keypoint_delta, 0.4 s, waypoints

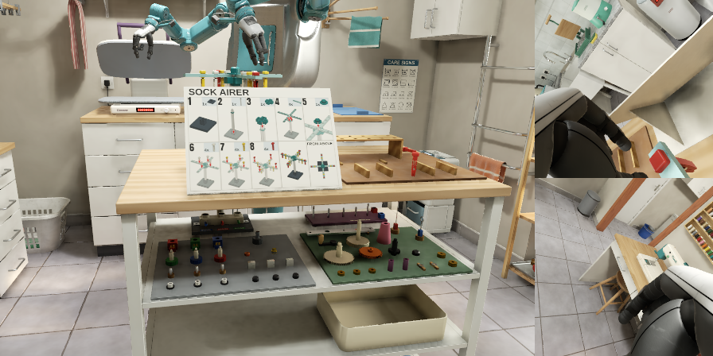R -548 -27 1863, -3 100 -4, -59 -5 -81, 27, tips 15 18 124, 15 76 125, 6 44 75. L -29 -10 1332, 22 97 12, -46 0 89, 17, tips 15 -25 124, 15 -69 125, 7 -44 74. Base. Camera 1208, 1 27 96, 100 -2 0

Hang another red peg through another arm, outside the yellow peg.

R501500500496500496502500504t500500500m500500500 L576493521542489500529489495t500500500i500500500m499500499 B500500500
